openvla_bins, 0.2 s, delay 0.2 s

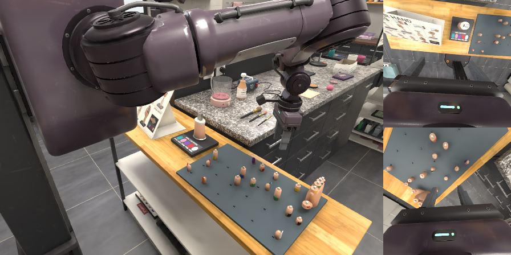R 295 45 763, -1 86 50, 1 -50 86, 52. L -100 -320 860, -1 86 50, 64 39 -66, 110. Base. Camera 1437, 1 -86 -51

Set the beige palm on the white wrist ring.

155 147 102 128 82 101 120 129 128 127 128 128 128 255 128 128 128
